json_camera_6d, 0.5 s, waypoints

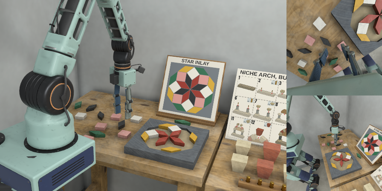R -83 63 1337, -2 93 37, 66 29 -69, 55. Base. Camera 652, 2 -93 -37
{"arm": {"position": [-0.083, 0.063, 1.337], "rotation": [0.749, -0.233, 0.620, 0.662, 0.289, -0.691], "gripper": 0.055}, "base": [0.000, 0.000, 0.000]}

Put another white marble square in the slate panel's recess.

{"arm": {"position": [-0.250, 0.038, 1.438], "rotation": [0.340, -0.341, 0.877, 0.940, 0.146, -0.307], "gripper": 0.055}, "base": [0.000, 0.000, 0.000]}
